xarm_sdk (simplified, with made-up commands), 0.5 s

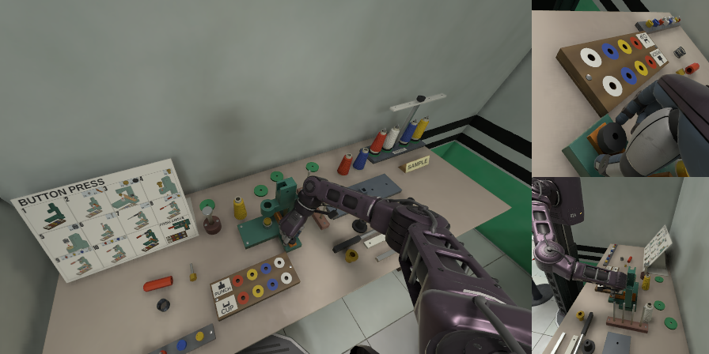R 428 -140 43, -2 -1 -100, -54 84 0, 23, tips 13 15 104, 13 64 105, 5 36 62, -8 34 56, -18 33 50. Base. Camera 129 -13 700, 66 -9 -75, -14 -99 0
arm.set_servo_cartesian([428.1, -139.9, 43.2, 179.9, -1.1, -147.1])
arm.set_gripper_position(241)
arm.move_thumb(12.8, 14.5, 104.5)
arm.move_index(12.7, 63.5, 105.4)
arm.move_middle(4.8, 36.4, 62.5)
arm.move_ring(-8.3, 33.6, 55.7)
arm.move_little(-18.2, 33.1, 50.2)
base.move(0.0, 0.0, 0.0)

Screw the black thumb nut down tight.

arm.set_servo_cartesian([428.2, -140.0, 42.6, 180.0, -1.1, -147.3])
arm.set_gripper_position(155)
arm.move_thumb(12.8, 19.5, 104.5)
arm.move_index(12.7, 58.5, 105.4)
arm.move_middle(4.7, 36.5, 62.6)
arm.move_little(-18.1, 33.1, 50.3)
base.move(-0.1, -0.1, 0.0)
